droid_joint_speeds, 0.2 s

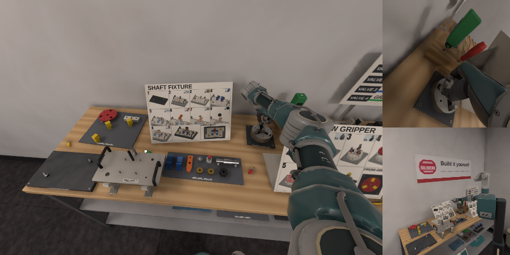R joints 67 49 -76 41 46 -92 113, 543 -584 77, -4 -3 -100, -47 -88 4, 0, tips 16 37 124, 16 59 125, 7 45 62, -10 43 56, -22 42 51. Torso joints 823. Base. Head -20 47. Camera 129 -34 664, 64 -23 -73, -34 -94 0

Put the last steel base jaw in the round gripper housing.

[-0.02, -0.03, 0.00, -0.06, -0.01, 0.04, -0.01, 1.00, 0.000, 0.000, 0.000, 0.000, 0.000, 0.000, 0.000, 0.000, 0.000, 0.000, 0.000, 0.000, 0.000, 0.000, 0.000, 0.000, 0.000, 0.000, 0.00, 0.00, 0.00]
